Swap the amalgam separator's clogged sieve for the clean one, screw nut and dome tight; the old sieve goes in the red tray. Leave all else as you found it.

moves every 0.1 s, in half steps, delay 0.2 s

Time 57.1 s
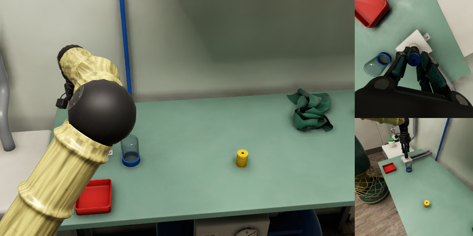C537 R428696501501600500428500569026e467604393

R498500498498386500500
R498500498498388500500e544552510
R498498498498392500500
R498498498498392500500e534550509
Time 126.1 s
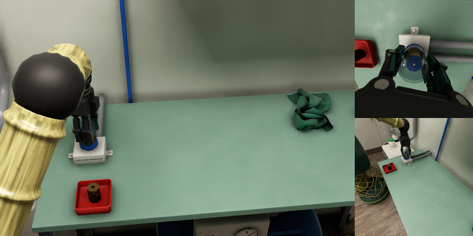C537 R428703501499600501536500593054e441589395

R498500500498608498500e399476516
R498500502498592498500
R498498502498564498500
R500498502500530500500
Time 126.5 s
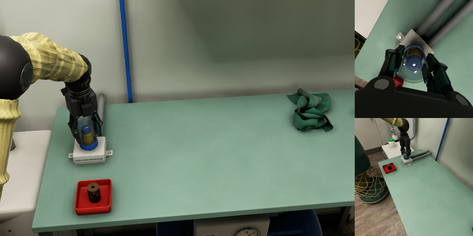C537 R428703501500600500592500538054e420584398

hold
hold
R500498502500498500516
Re508502499
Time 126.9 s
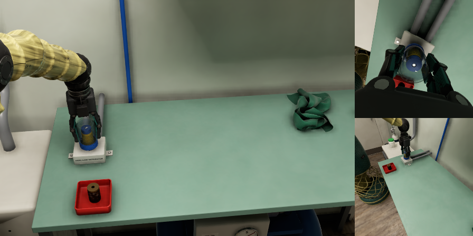C537 R428703501500600500597500525054e416583399

hold
R500500500
R498500500500494500500
R498500500500466500500
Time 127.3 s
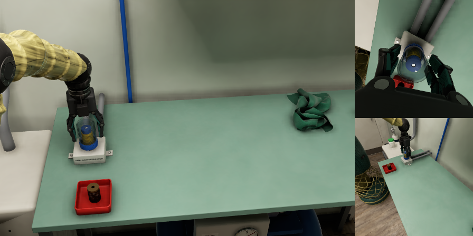C537 R428703501500600500597500526070e417584399

R500500500500432500500e561510491
R502500500500406500500e587518488
R502502500500392500500
R500500500500386500500e600532490
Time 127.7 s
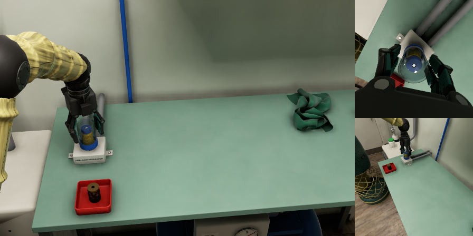C537 R428703501500600500575500566070e429586397

R498500500498384500500
R500500500498384500500e596544494
R500500500500384500500
R500500500500384502500e584550496
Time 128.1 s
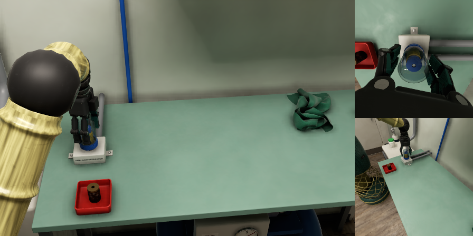C537 R428703501501600500507500600070e444591395

R498500500498384502500
R500502500498384500500e571554502
R500502500500384500500
R500500500500386500500e561554503
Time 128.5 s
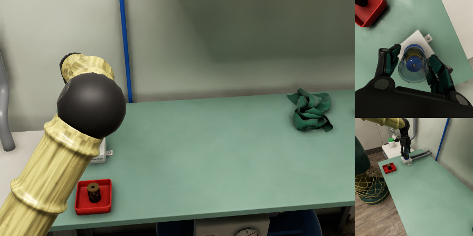C537 R428703501500600500427500568070e463602395

R498500500500388500500
R498502500500390500500e547552505
R498500500498390500500
R500500500498392500500e538550509
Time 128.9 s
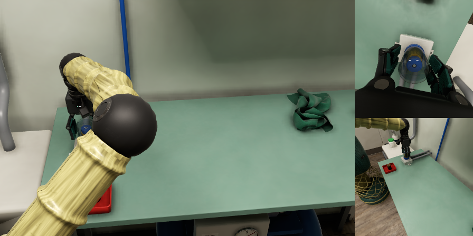C537 R428703501501600500401501488070e476613395

R498500500500394500500
R498502500500394500500e533546507
R500500500500394500500
R500502500498394500500e525544508
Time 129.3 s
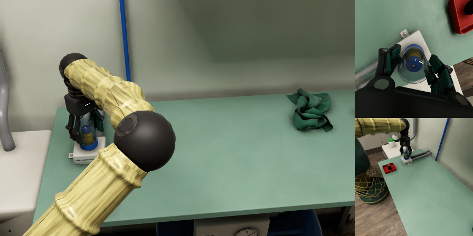C537 R428703501501600500451500413070e486626397

R500500500498396500500
R500500500500396500500e521540507
R498500498500394500500
R498502500500394500500e518540510
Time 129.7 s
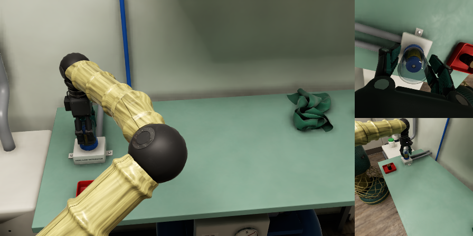C537 R428703501500600500519500402070e490633399

R498500500500394500500
R500500500498394500500e515538508
R500498500498396500500
R500500500500398500500e511534508
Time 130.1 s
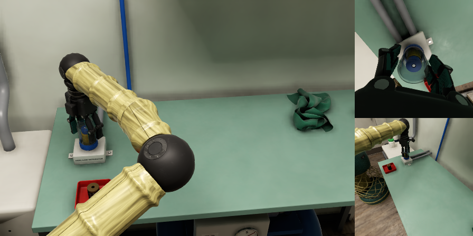C537 R428703501501600500590499456070e495643401

R498500500500404500500
R500500500500412500500e509528507
R498500500500438500460
R498502500500472500460
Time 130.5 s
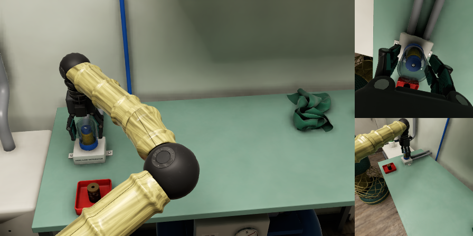C537 R428702501500600500596500527070e497650402

R498500500500494500460
R500498500500500500460
R500498500500500500490
R500498500500500500490
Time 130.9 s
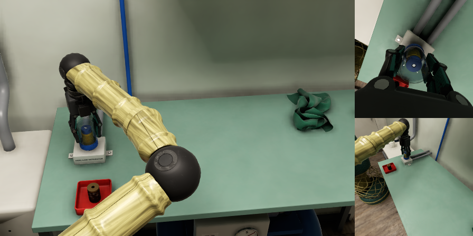C537 R428703501500600500592500539053e497651402

R500498500500500500490
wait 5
R500498500500534500500
R500498500500570500500e493482497
R500498500500590500500
R500498500500598500500e491472493
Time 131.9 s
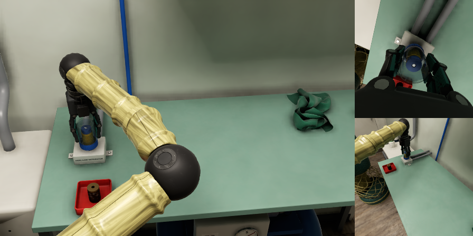C537 R428703501500600500599500515053e496649402

R500498500500602500500
R502498500500606500500e487466492
R502498500500606500500
R502498500500606500500e485466492
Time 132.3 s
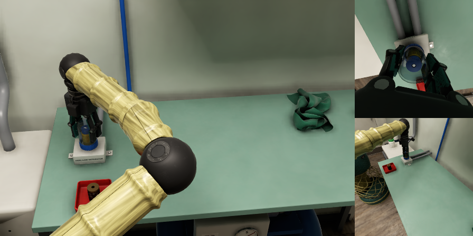C537 R428703501500600500581500441053e494642400

R502498500500606500500
R502498500500606500500e483462492
R502498500500606498500
R502498500500606498500e477458493
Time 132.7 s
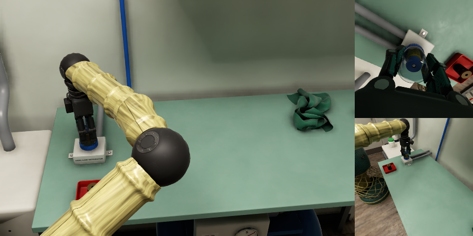C537 R428703501500600500513500401053e490634399

R502498500500606498500
R502498500500608498500e473456492
R502498500500606498500
R502498500500608498500e465454493
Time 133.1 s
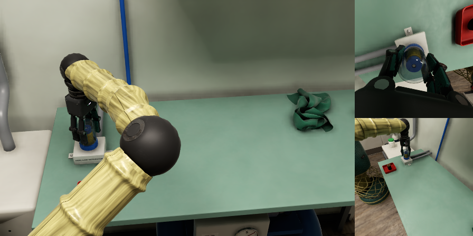C537 R428703501499600500437500423053e485625397

R502498498500610498500
R502498498500610498500e457448494
R500498498498612498500
R500498498498612498500e447448497
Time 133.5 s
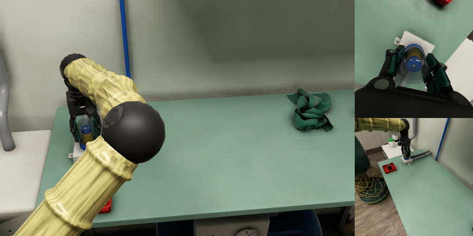C537 R428703501500600501401500484053e479617396

R500498498500614498500
R500498498500616498500e435446497
R500498498500618498500
R500498498500616500500e423446501
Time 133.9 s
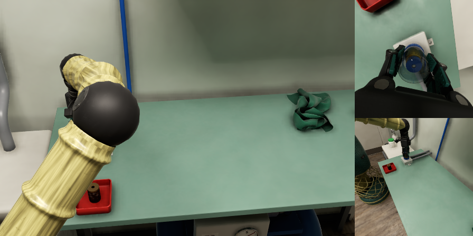C537 R428703501500600500432500573053e465603395

R500498498500616498500e420450503
R500498498500618498500
R500498500500618498500e404456508
R500496500498616498500
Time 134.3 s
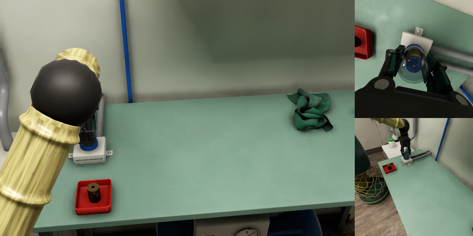C537 R428704501500600500514500599053e448592395

R500496500498616498500e399466512
R500496500498608498500
R500496500498592498500
R500496500500564500500e441490509
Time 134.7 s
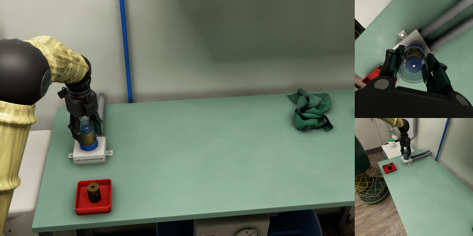C537 R428704501500600500585500553053e427585397

R500496500500530500500
hold
hold
R500496500500498500517
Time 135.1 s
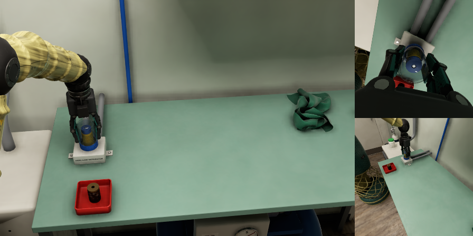C537 R428704501500600500597500525053e419584399

hold
hold
hold
R500500500500494500500
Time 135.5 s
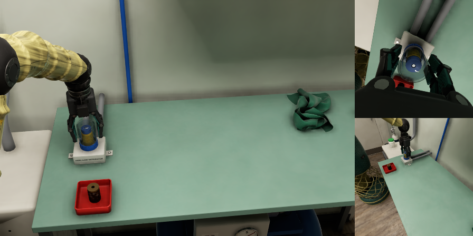C537 R428703501500600500597500526071e419584398

R500500500500466500500e534506495
R500500500500434500500
R500502500500408500500e583520490
R500502500500390500500
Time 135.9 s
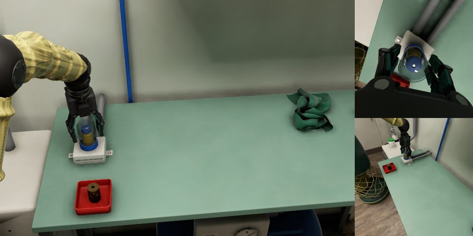C537 R428703501500600500590500543070e422584398

R500500500500384500500e600534490
R500500500498384500500
R500500500498386500500e590544495
R498500500500384500500
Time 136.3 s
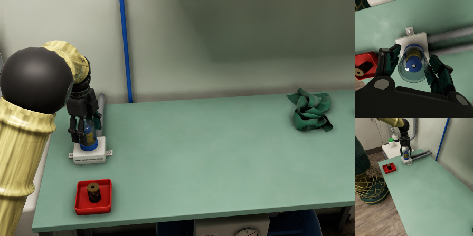C537 R428703501500600500518500598070e446592395

R500500500500384500500e583550498
R500500498500384500500
R500502500498384500500e571556502
R498502500498384500500
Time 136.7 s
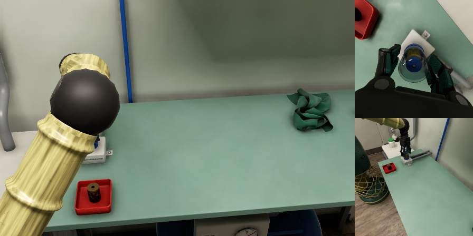C537 R428703501501600500444500583070e460600395

R498502502500386502500e557554504
R498500500500390502500e553554505
R500500498500390500500
R500500500500390500500e540550508
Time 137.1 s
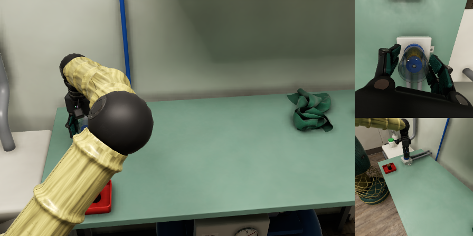C537 R428703501500600500400500509070e474612395

R498500500500392500500
R500502500500392500500e532548510
R500502500500394500500
R500500500500396500500e528544510
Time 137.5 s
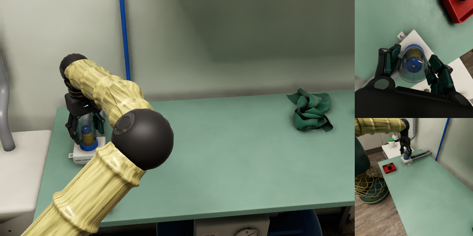C537 R428703501500600500427500432070e483622396

R498500500500394498500
R498502500500394500500e521542509
R498500498498394500500e521544509
R500500500498394500500
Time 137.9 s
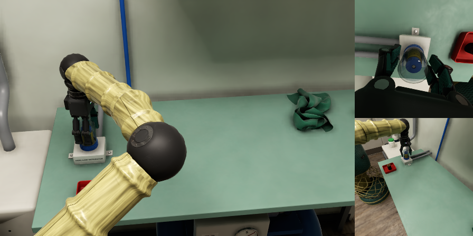C537 R428703501500600500499500400070e489632398

R500500500500394500500e515536508
R498500500500394500500
R500500500500396500500e515538508
R500500500500396500500
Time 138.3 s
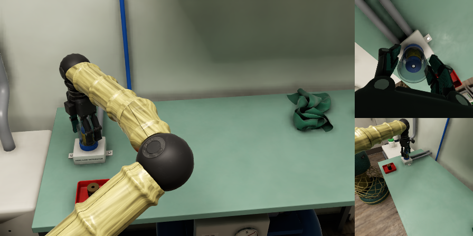C537 R428703501500600500579500438070e494642400

R500502500500398500500e511534508
R498500500500404500500
R498500500498412500500e507528509
R498498500500436500460
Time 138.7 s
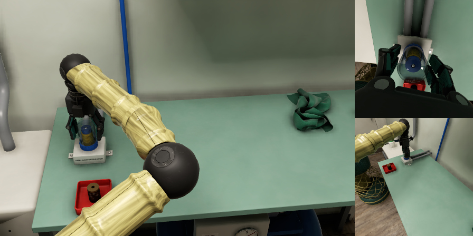C537 R428703501500600500600500502070e496648402

R500502500500470500460
R500500500500494500460
R498500500500500500460
R500500500500502500490
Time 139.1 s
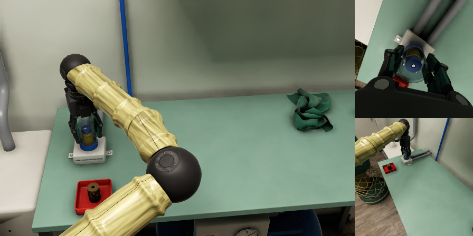C537 R428703501500600500592500540054e497652403

R500500500500502500490
R500500500500500500490
hold
hold
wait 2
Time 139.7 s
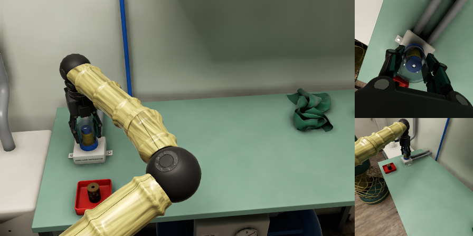C537 R428703501500600500592500539053e497652403

R500500500500534500500
R500500500500570500500e493482497
R500500500500590500500
R500500500500598500500e491472493
R500500500500602498500e491472493
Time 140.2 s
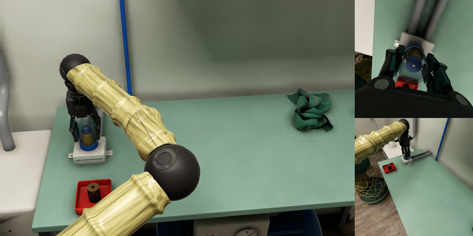C537 R428703501500600500600500506053e497650402

R502500500500604498500
R502500500500606500500e487464492
R502500500500606498500
R502500500500606498500e483464492
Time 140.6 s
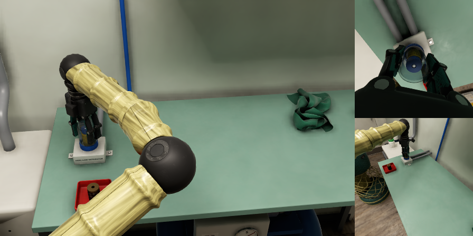C537 R428703501500600500575500434053e494643401

R502500500500608498500
R502500500500606498500e481462493
R502500500500606498500
R502500500500606498500e477458493
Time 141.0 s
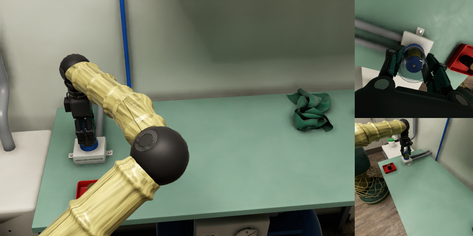C537 R427704501500600500503500400053e491635399

R502500498500606498500
R502500498500606500500e470454490
R502500498500608498500e467456493
R502500498498610498500
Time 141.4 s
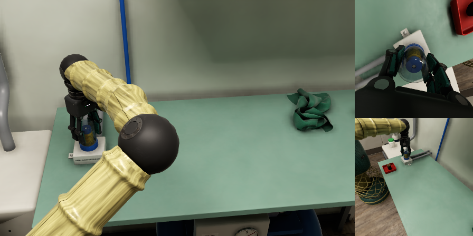C537 R428704501500600500423500437053e484624397

R502500498498610498500e459448494
R502500498500610498500
R502500498500612500500e451448495
R500500498500612500500
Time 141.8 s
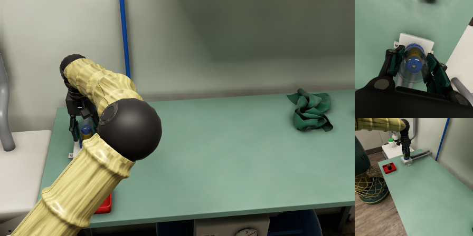C537 R428704501500600500400500505053e478616396

R500498498498612500500e441448496
R500498498498614500500e437450499
R500498498500616498500e429448500
R500498498500618498500
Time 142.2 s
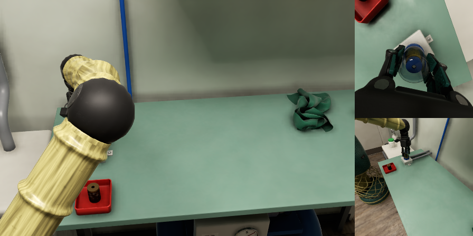C537 R428704501500600500438500579053e466605395

R500498498500618498500e414450504
R500498500500616498500
R500498500498616498500e402460510
R500498500498616498500
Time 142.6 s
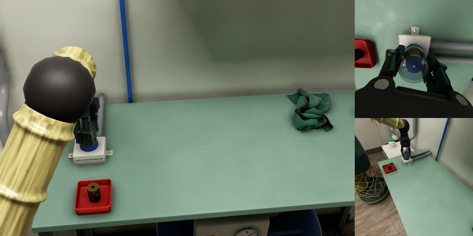C537 R428704501499600500524500597053e450594395

R500498500498610498500e401470514
R500498500498596498500
R500498500500572498500e435486509
R500498500500538498500
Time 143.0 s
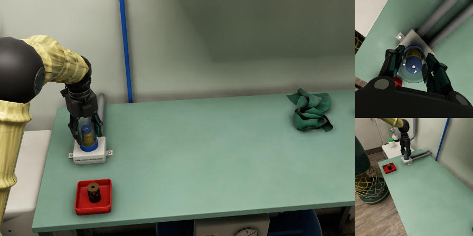C537 R428704501500600500588500548054e430586397

hold
hold
R500498500500504500526
hold
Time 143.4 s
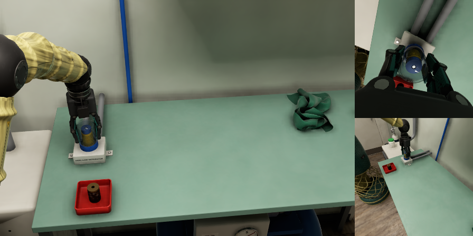C537 R428704501500600500596500527053e422585399

hold
hold
R500490500500494500500
R500470500500480500500
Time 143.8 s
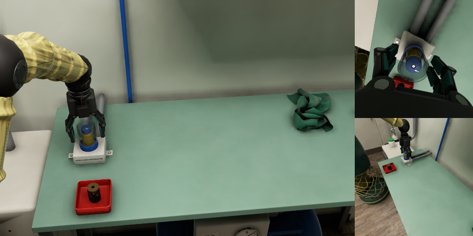C537 R428704501500600500597500526080e422584398

R499444496504462497500
R496420488508442497500e542482439
R494406473517428492503e551474406
R493410454532422483500e544464368
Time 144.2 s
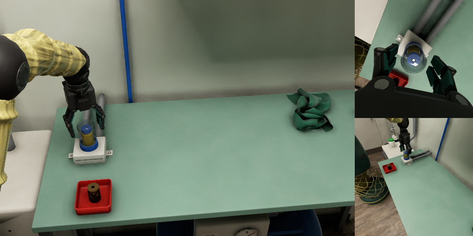C537 R427693500501600503585498552080e427582391

R487418437541424478504e534462342
R482428428546430471500e518466330
R484446434544442469500e527484347
R487462451533460475500e559508389
